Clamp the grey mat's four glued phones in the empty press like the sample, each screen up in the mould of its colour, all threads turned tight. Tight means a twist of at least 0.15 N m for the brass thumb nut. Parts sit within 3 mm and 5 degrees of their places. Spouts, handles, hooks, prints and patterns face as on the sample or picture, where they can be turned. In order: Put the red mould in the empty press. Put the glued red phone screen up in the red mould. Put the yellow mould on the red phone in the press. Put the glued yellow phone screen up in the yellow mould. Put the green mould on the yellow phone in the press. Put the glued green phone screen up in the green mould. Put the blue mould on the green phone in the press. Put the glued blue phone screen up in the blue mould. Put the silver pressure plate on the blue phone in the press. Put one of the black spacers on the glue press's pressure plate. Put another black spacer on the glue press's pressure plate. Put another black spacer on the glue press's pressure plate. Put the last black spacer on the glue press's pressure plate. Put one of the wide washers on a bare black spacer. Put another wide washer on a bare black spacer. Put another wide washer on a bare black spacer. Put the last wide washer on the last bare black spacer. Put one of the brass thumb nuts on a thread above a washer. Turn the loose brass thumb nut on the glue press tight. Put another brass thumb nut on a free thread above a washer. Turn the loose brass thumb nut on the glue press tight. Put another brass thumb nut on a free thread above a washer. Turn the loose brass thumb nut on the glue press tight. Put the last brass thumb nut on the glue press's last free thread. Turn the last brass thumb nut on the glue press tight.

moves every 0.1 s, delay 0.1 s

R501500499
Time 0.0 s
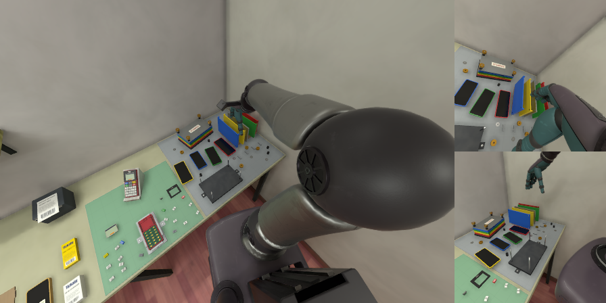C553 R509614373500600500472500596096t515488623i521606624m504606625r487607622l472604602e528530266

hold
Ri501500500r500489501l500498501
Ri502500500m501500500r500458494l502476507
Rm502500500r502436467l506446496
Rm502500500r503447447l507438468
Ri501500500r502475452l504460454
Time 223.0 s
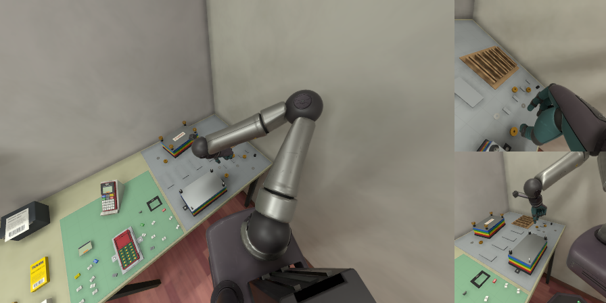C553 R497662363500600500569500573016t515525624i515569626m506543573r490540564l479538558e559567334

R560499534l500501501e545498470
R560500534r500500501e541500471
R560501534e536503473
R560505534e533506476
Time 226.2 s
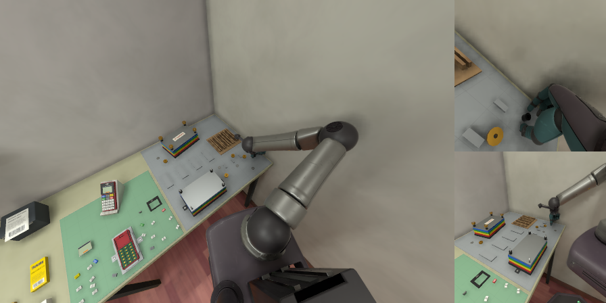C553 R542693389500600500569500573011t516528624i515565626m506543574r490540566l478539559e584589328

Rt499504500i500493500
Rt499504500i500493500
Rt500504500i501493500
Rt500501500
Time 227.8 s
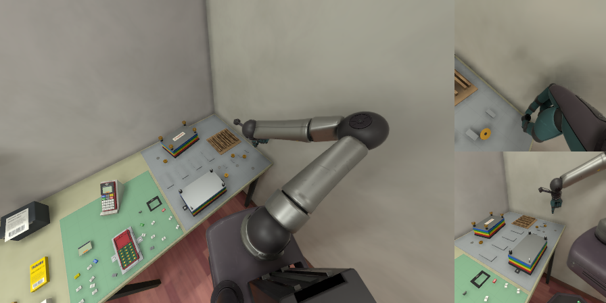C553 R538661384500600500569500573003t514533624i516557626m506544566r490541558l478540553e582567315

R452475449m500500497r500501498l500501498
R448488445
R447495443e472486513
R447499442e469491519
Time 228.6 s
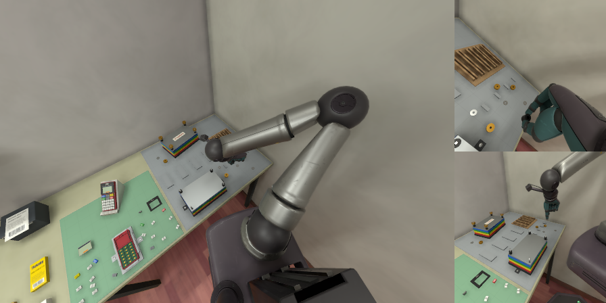C553 R501654346500600500569499573003t514533624i516557626m506544563r490542556l478541551e558555323

R447500442t503513497m500501500r500501499l500501500e434498526
R447500442e427501522
R447501442e423504517
R446501442e419507512
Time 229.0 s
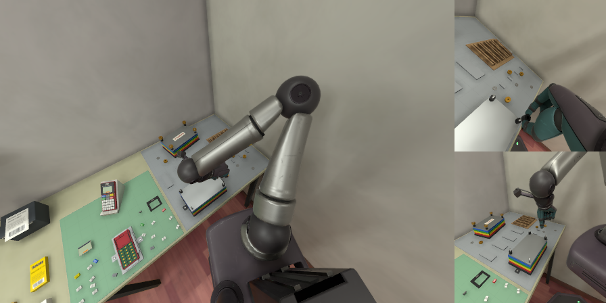C553 R483654326501600501569499573003t515532624i516556626m506545563r490543556l478542551e534555331

R446502442e417510505
R450509445e419515501
R457521451t504514496i502488496e423522499
R470528464e438525499
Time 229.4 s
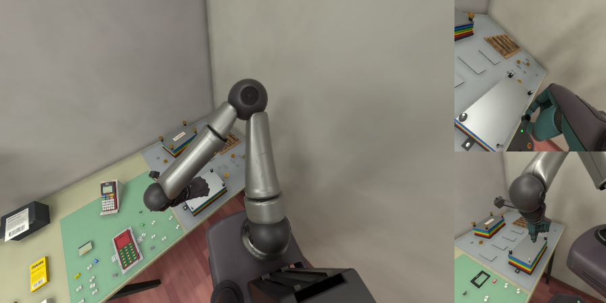C553 R465657307501600500569499573003t515532624i516556626m506545563r490543556l478542551e505560332

R484528480e459522501
R495521492
hold
R502504500
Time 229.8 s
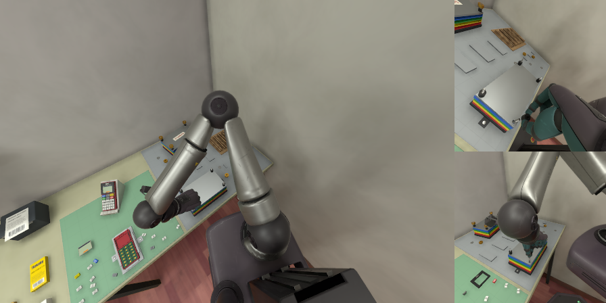C553 R460665302501600500569500573003t516533624i516557626m506545563r490543556l478542551e494566332

hold
hold
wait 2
Rt501513496i502487495
R502499499
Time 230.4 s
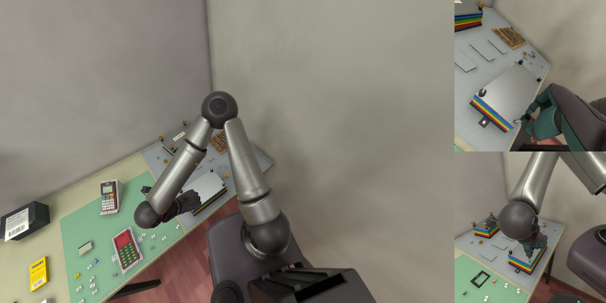C553 R460665302500600500569500573003t516533624i516557626m506545563r490543556l478542551e494566332

hold
hold
R502500500
hold
hold
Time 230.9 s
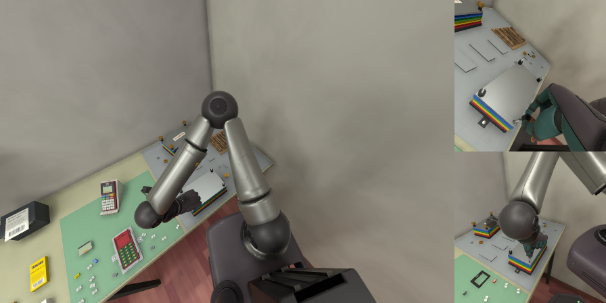C553 R461666302500600500569500573003t515533624i516557626m506545563r490543556l478542551e494566332

hold
R500500499
R498501500
R497502500
R497502500
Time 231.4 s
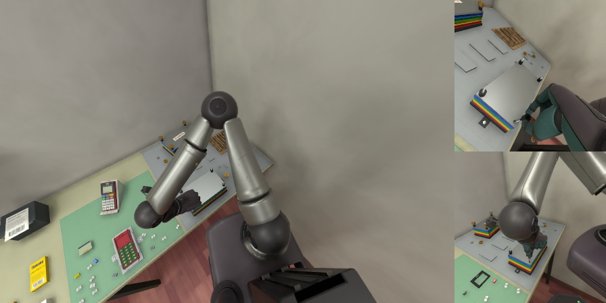C553 R460666302500600500569500573003t515533624i516557626m506545563r490543556l478542551e494566332

R498502500
R500502500
R501503499
R501505499
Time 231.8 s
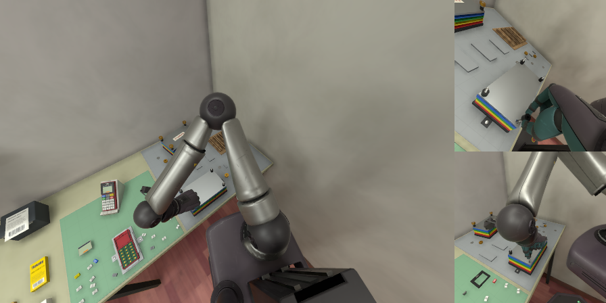C553 R459667303500600500569500573003t515533624i516557626m506545563r490543556l478542551e493567333

R501506499
R501506499
R501505500
R501505500
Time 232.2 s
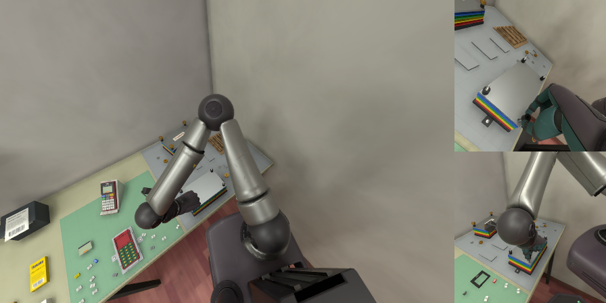C553 R459669302500600500569500573003t515533624i516557626m506545563r490543556l478542551e491568333

R501506500
R501506499
R502506499
R502506499
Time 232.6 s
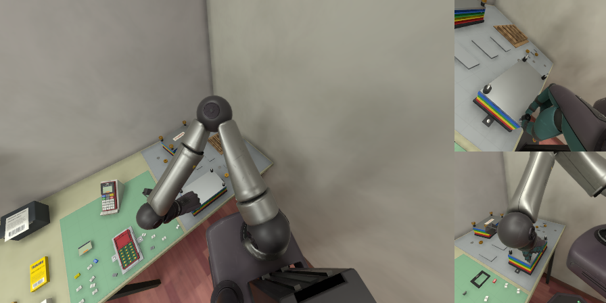C553 R459672303500600500569500573003t515533624i516557626m506545563r490543556l478542551e490570333

R502506499
R501506499
R501506499
R501506499
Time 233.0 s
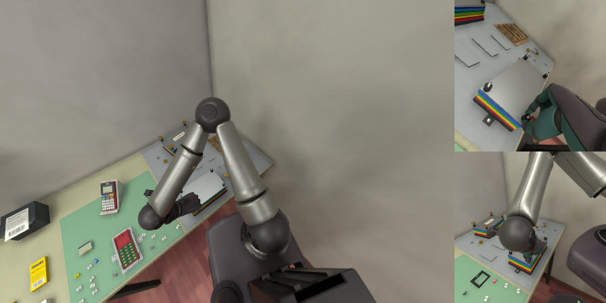C553 R459674302500600500569500573003t515533624i516557626m506545563r490543556l478542551e489571334

Rt503513496
hold
hold
hold
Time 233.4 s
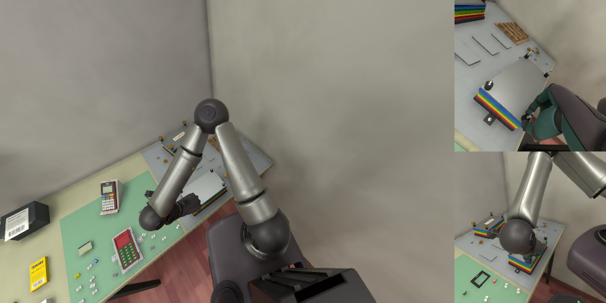C553 R459675302500600500569500573003t516533624i516557626m506545563r490543556l478542551e488572334

Rt501507498i501494498
Rt499500500i500499500
Rt500498500i500502500
R501498500t500496500i499504500
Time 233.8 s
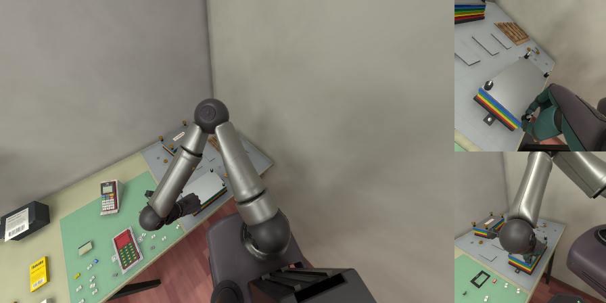C553 R459675302500600500569500573005t515531625i516558626m506545563r490543556l478542551e488572334

R501493500t500490499i499512499m500500502r500499502l500499501
R501486499t500490499i499513499m500501504r500498506l501498505
R501475499t500495500i500509500m500500505r500499504l500499503
R501467499i500503500m500499508r500497504l501498505e517482496
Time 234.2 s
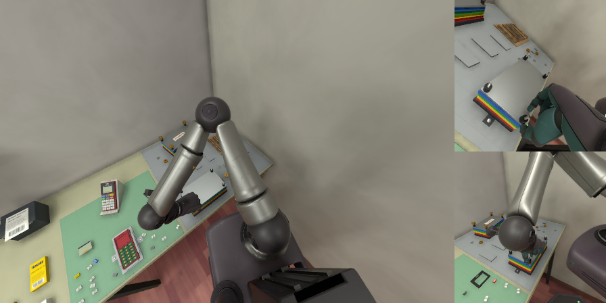C553 R459671302500600500569500573021t515522624i515571625m506545567r490541560l478540555e490569333

R502474499i500499500m500497505r500499505l501499504
R502486500t500501500m500499504
Rm500500502
Rm500500502r500500502l500500501
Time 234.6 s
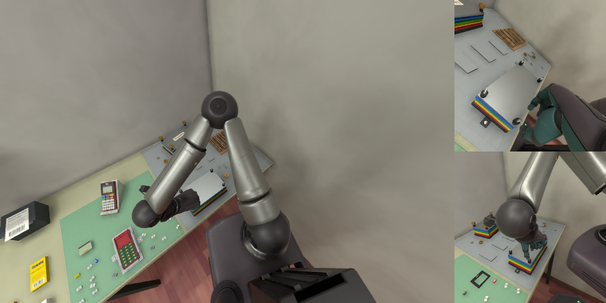C553 R459664303500600500569500573019t515523624i515570625m507543572r490540565l479539558e494566332

R501499499r500500501l500500501
hold
Rt500496501i500505501
Rt499486502i499517502
Rt500473501i500528500
Rt500470498i500529498
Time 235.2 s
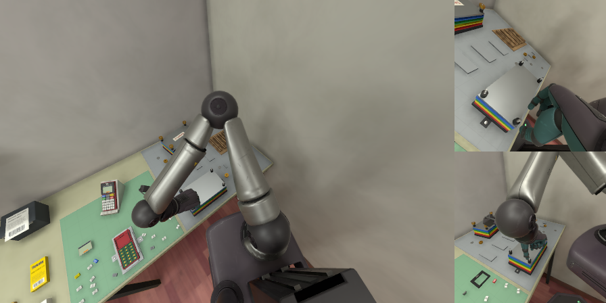C553 R459664302500600500569500573031t515516626i514581627m507543574r490540566l479539559e494566332

Rt501477497i501520497
hold
hold
hold
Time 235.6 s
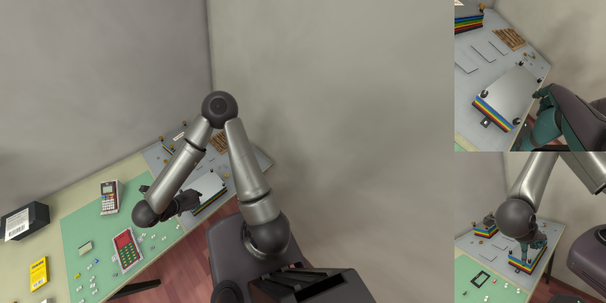C553 R459664302500600500569500573070t515489623i515605624m507543574r490540566l479539559e494566332

R495502508500499500500t500509501i500495501
R488505517500497500500t500516500i500488501
R478509528500494500500t500516498i500488501
R473511535500492500500t500512493i500492499
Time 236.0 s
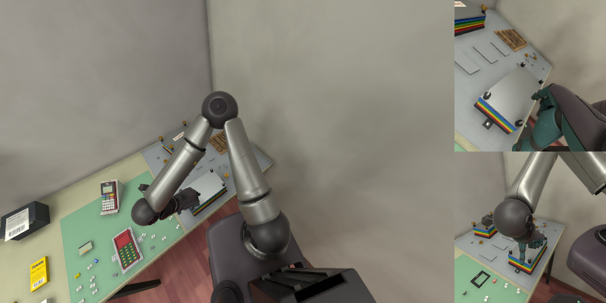C553 R456665306501600500567500574055t516500624i515595626m507543574r490540566l479539559e494567334

R468512540500490501500t500512485i500492490
R466513543501490501500t500510485i500489484
R464513545501489501500t501512489i501489483
R463513545501489501500t501512495i501490490e494519509
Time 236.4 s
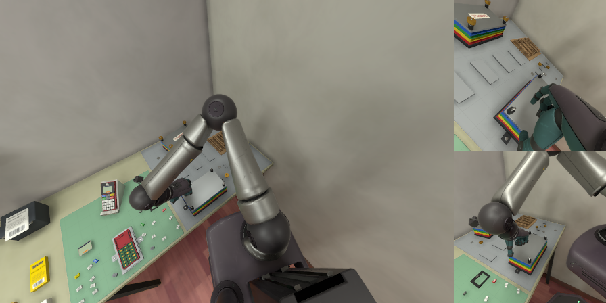C553 R445670321500600500558500581033t516515609i515581614m507543574r490540566l479539559e493572336

R463513545500489501500t501508498i502490496
R464514545500490501500t500505499i501489499
R464513545501490501500t500500499i501495500
R463513545501489501500t500499500i500496500
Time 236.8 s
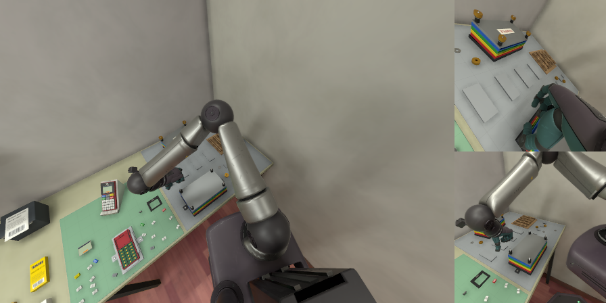C553 R431675337500600499548501588017t517524606i517569607m507543574r490540566l479539559e490579339

R463513545501489501500
R463513546501489501500t500502500
R463513545500489501500t500504500
R463513545500489501500t500502500
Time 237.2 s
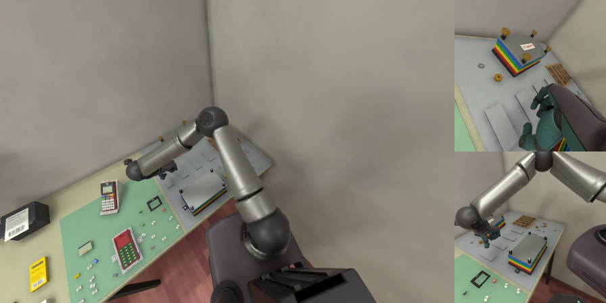C553 R418680353500600500536500593015t517524606i517566607m507543574r490540566l479539559e486586340

R463513545500489501500t500501500i500497499
R463514545501489501500t500502500i500499500
R464514544501490501500i500498500
R465515543501490501500i500501501
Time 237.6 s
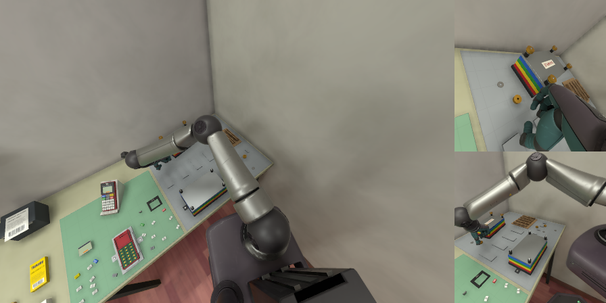C553 R405685370500600499523501597012t517527606i518565607m507543574r490540566l479539559e480596340

R468516539501491501500
R472518534501492501500
R480518522501494501500
R490517512
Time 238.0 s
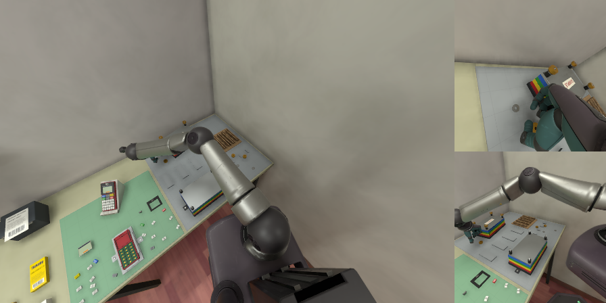C553 R394691383500600500513500599011t517528606i518566608m507543574r490540566l479539559e473608337

R496512504
hold
R500501499
hold
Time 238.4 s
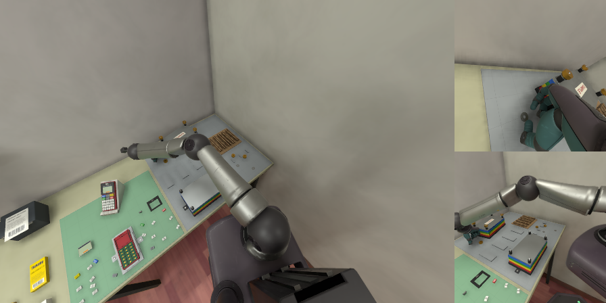C553 R392695386500600500511500599011t517528606i518566608m507543574r490540566l479539559e472611337

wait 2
R501499499
R501503499
R500507499
R500509499
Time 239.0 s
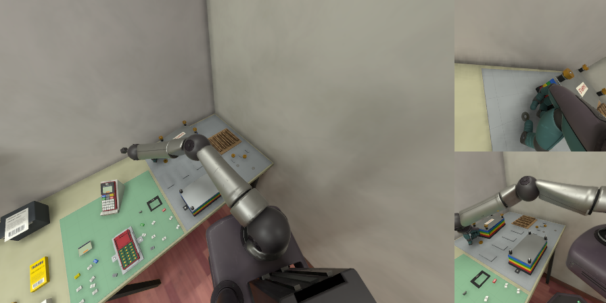C553 R392697385500600500511500599011t517528606i518566608m507543574r490540566l479539559e472611336

R500507499
R501504499
R501502500
hold
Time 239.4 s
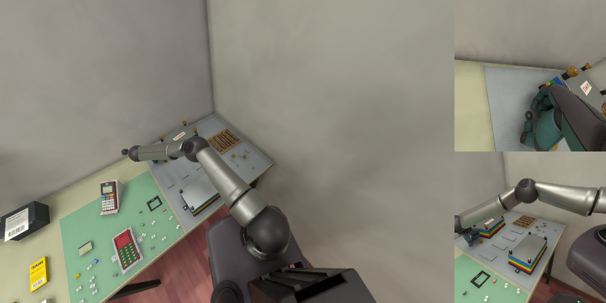C553 R391698385500600500511500599011t517528606i518565607m507543574r490540566l479539559e471613336

R501501499
Ri499501501
Ri499502501
hold
Rt500504501i500496501
hold
Rt501504500
Rt501503500i501495500
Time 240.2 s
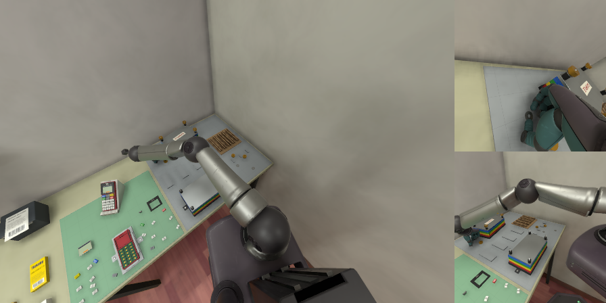C553 R391698386500600501511499599007t517531607i518562608m507543574r490540566l479539559e471613336

R502500499i501495500
Rt500502500
Rt500499499i500499499
R501501498t500502498i500497498m500500497r500500498l500500498
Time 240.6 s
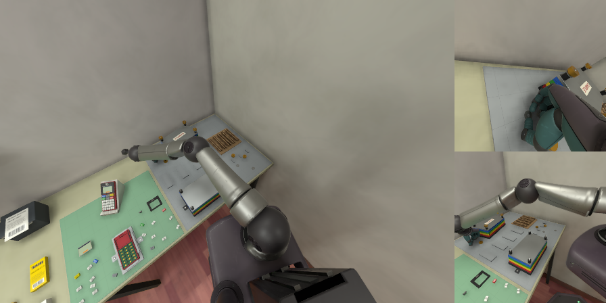C553 R391698386500600501511500599004t518532607i518560608m507543574r490540566l479539559e471613336

Rr500500497
Rt500504498i500496499m500500497l501500497
Rm500500497r500500497
Rm500500497r500500497l501501498
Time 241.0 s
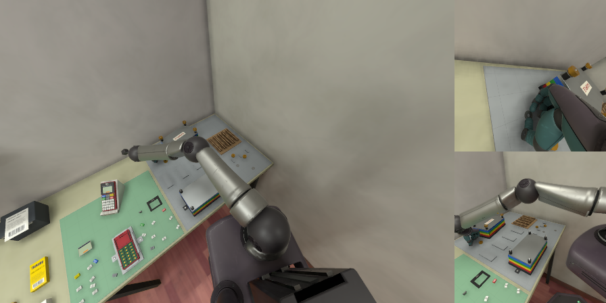C553 R391698386500600500511500599004t518532606i518560608m507543570r490540563l479539557e471613336

Rm500500497l500500498
Rm500500497r500500497l500500498
R501499499
R502497499m500501498r500501498l500501498
R503493497
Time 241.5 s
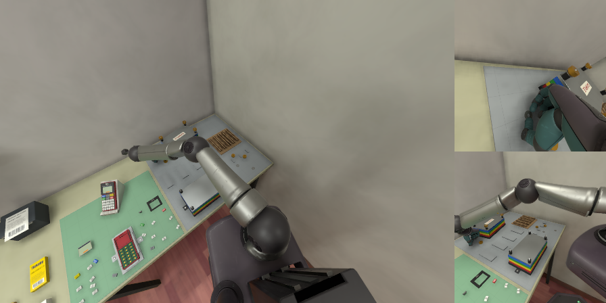C553 R391698385500600500511500599004t518532606i518560608m507543566r491540559l479540554e471613336

R511485488
R521477477i501496498m500501499r499501499l500501499
R533473465t500501499i501497498m500500501r499501500l500501500
R541474456r499501501l500500501
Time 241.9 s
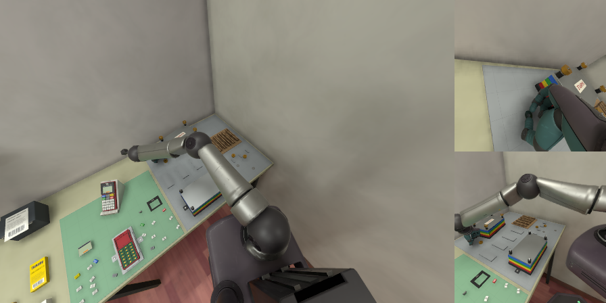C553 R396693380499600501511500599005t518533606i518560608m507545565r490541558l479541553e477603339

R545475450m500499502
R547476448t500502499i500496498
R547476448
R547476448t500503499
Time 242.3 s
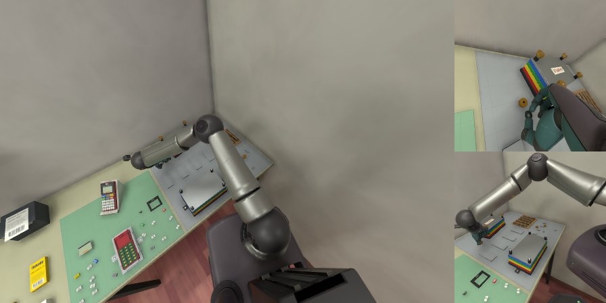C553 R411685363499600501511499599004t518532606i518560608m507544567r490542559l478541554e488586341

R546475448i501495498m500501499r500501499l501500499e527465496
R547476448m500501498
R547476448
R547476448r500500499l500500499
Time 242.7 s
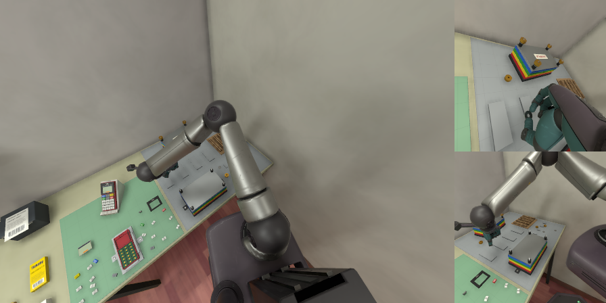C553 R427676345499600501511499599005t518532607i518560608m507544566r490542558l479541553e497573339

R546477448
R544480450e517473487
R533491463
R521502477
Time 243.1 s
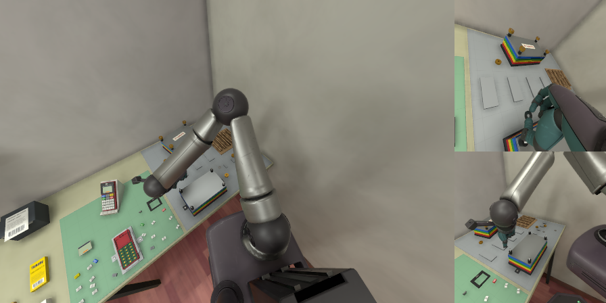C553 R442669328499600501511499599005t518532607i518560608m507545565r490542558l478541552e503564334

R509507490
Rt500502498i501497498
R502501498499500500500m500500501r500500501l501500501
Rm500499502r500500502l501500502
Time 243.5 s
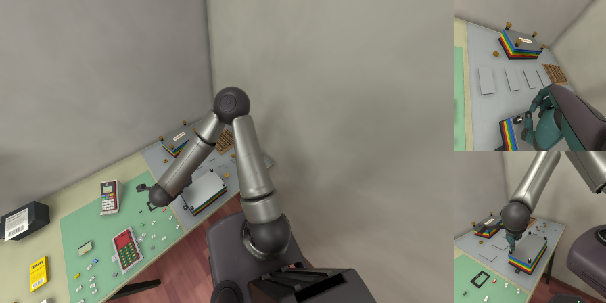C553 R445671324500600500511500599005t518532607i518560608m507545565r490542558l478541552e502564335

Ri500497499
R501499499m500500502
R499500498
R497501497
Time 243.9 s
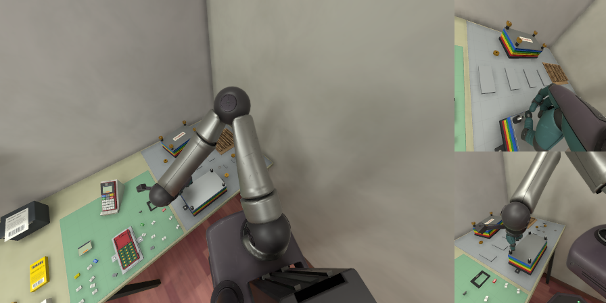C553 R446671324500600500511500599005t518533606i518560608m507544567r490542560l479541554e502564335

R496502496
R496503495
R498503496
R500503498
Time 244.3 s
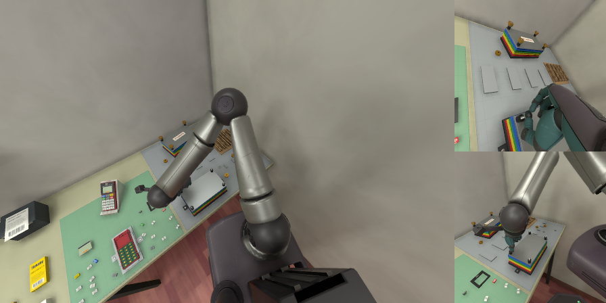C553 R444672323500600500511500599005t518533606i518560608m507544568r490542560l479541554e500565335

hold
hold
hold
hold
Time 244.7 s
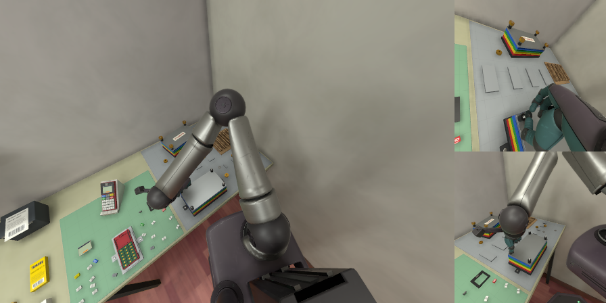C553 R444673322500600500511500599005t518533606i518560608m507544568r490542560l479541554e499566335

R501500499
R500501499
R500503499t499501500i501496498r500499501l500499501
R501504499
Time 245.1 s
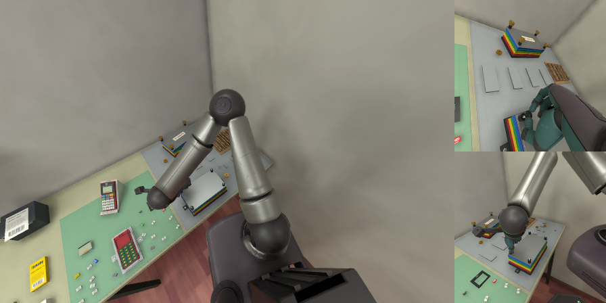C553 R443673322500600500511500599005t518533606i518560608m507544568r490542560l479541554e499566335

R501506499
R501506499
R501506499
R501505499
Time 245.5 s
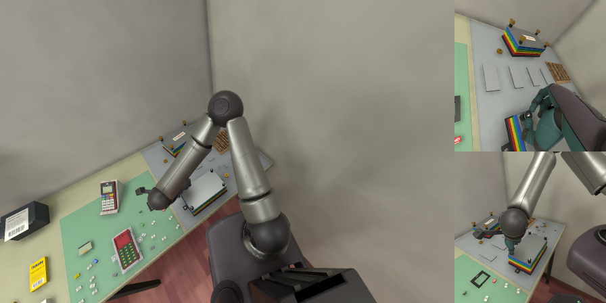C553 R443675322500600500511500599005t517532607i518560608m507544568r490541561l478540555e497568335

R501504499
hold
hold
hold
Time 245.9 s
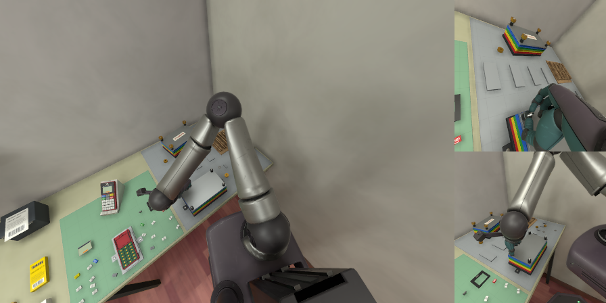C553 R443677322500600500511500599005t517532607i518560608m507544568r490541561l478540555e497569336

Ri500498498
Rt500501500i500499500
R502499499500500501500t500499500i500501500
Rt500496500i500503500
Rt500494501i500505500
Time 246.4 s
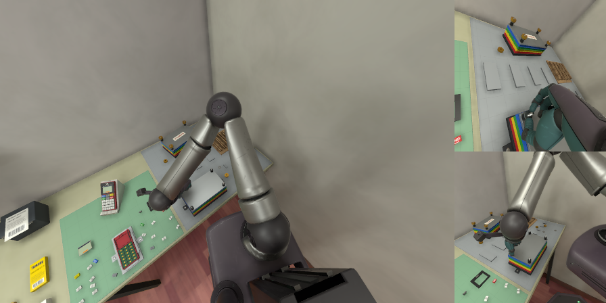C553 R444677322499600499511501599005t517532607i518560608m507544568r490541561l478540555e497568336

R501498500501500499500t500496500i499506500m500500501r500500501l500500501
R501494500i499504500m500499504r500500502l500500502
R501489500t500500499m500499505
R501482499r500500502l500500502
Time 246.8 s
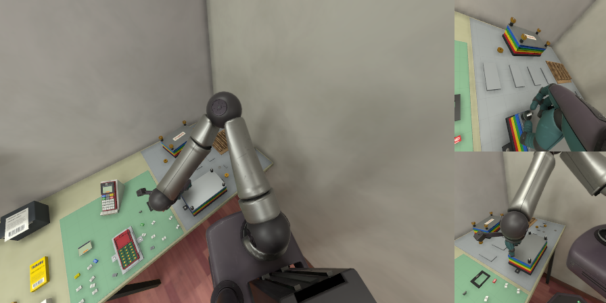C553 R444676322500600500511500599012t517527607i517566608m507544570r490541562l478540556e497567335

R503477501m500500503r500500502
R510477509r500500502l500500502e524485498
R520480519500501500500r500500502l501500501
R533486532499503500500l501500501
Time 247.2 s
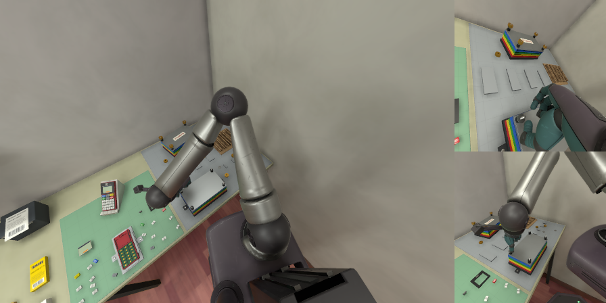C553 R445668324500600500511500599012t517528606i517566608m507543574r490541564l478540558e505562334

R543491542500503500500r500499501
R549494549500503500500r500499501l500499501
R552497551500503500500e559488494
R552499551500503500500e557492492
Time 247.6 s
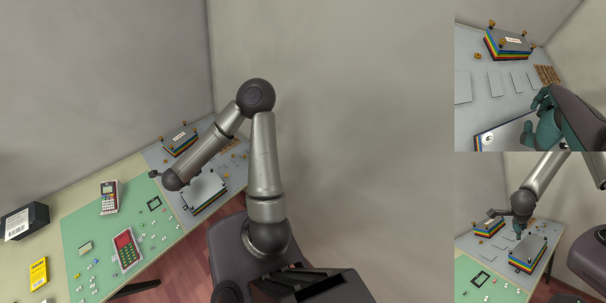C553 R460665339500600500515500599012t517528606i517566608m507543574r490540566l479539559e525556332

R552502551500503500500e552495491
R551506550501503500500e546499492
R549513548501503500500e538505498
R542529541501504500500e526518512
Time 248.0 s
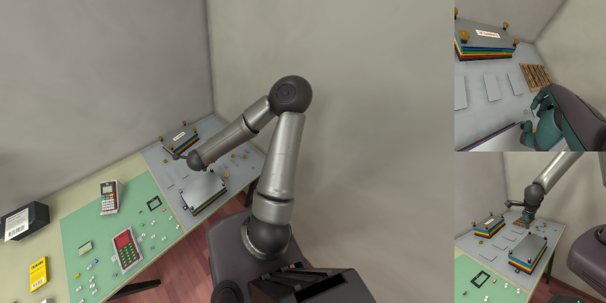C553 R478667358500600500518500598012t517528606i517566608m507543574r490540566l478539560e542556330

R532544531e514531525
R519557517500503500500e502544536
R508560507501503500500e493551539
R502551500501502500500
